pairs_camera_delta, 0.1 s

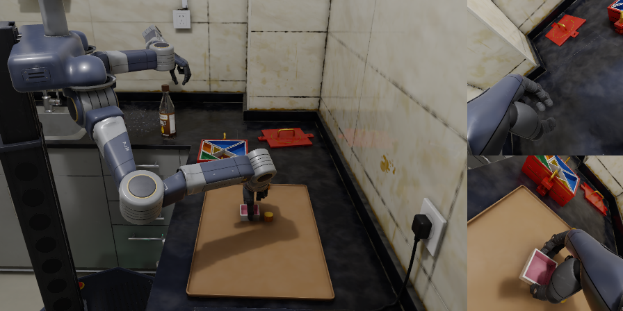R 48 160 1143, 0 89 45, -2 -45 89, 52, tips 15 12 124, 24 80 125, 6 80 125, -10 41 62, -21 39 56. L -246 -340 1754, 0 89 45, -100 -1 1, 18, tips 15 -31 124, 23 -64 126, 6 -64 125, -10 -40 66, -21 -39 60. Base. Camera 684, 0 -89 -45

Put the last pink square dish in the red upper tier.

R: position x=+1 y=-13 z=-6 grip=-15 thumb thumb_x=+1 thumb_y=+11 thumb_z=-1 index index_x=-1 index_y=-5 index_z=+0 middle middle_x=+0 middle_y=-7 middle_z=-1 ring ring_x=+0 ring_y=+0 ring_z=-3 little little_x=+0 little_y=+0 little_z=-2 | L: position x=+0 y=+0 z=+0 grip=+1 thumb thumb_x=+0 thumb_y=+0 thumb_z=+0 index index_x=+0 index_y=+0 index_z=+0 middle middle_x=+0 middle_y=+0 middle_z=+0 ring ring_x=+0 ring_y=+0 ring_z=+0 little little_x=+0 little_y=+0 little_z=+0 | base forward=+0 left=+0 turn_left=+0.0
